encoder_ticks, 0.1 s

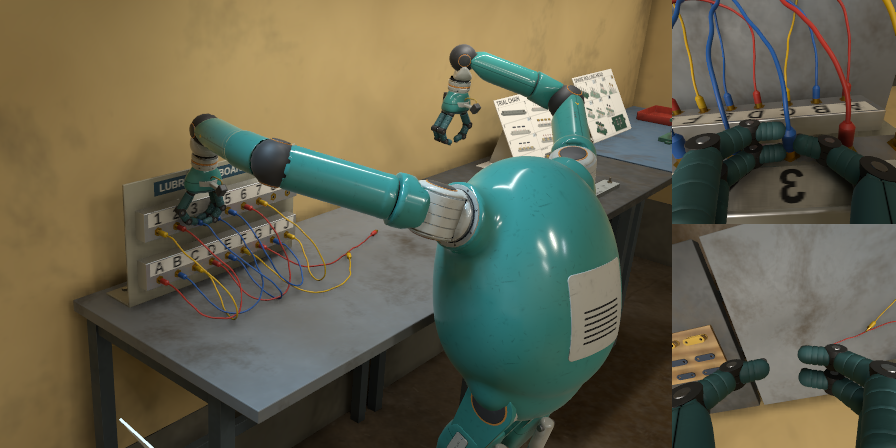R joints 105 77 -63 98 108 -106 -41, 449 -278 304, 5 0 -100, 1 100 0, 24, tips 0 -21 129, 12 20 130, -12 20 130. L joints 103 78 -93 69 106 -80 -78, 563 449 182, 13 1 -99, -1 100 0, 5, tips 0 16 130, 12 -7 132, -12 -5 133. Torso joints 472. Base. Camera -936 1337 861, 70 -61 -36, -64 -76 5
3239,2926,1329,3167,3275,846,1586,24,0,-21,129,12,20,130,-12,20,130,3224,2931,992,2830,3258,1141,1159,5,0,16,130,12,-7,132,-12,-5,133,472,0,0,2048

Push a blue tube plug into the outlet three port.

3239,2918,1326,3156,3271,845,1581,24,0,-21,129,12,20,130,-12,20,130,3219,2902,996,2775,3261,1142,1132,0,0,-5,115,12,12,119,-12,15,119,472,0,0,2048
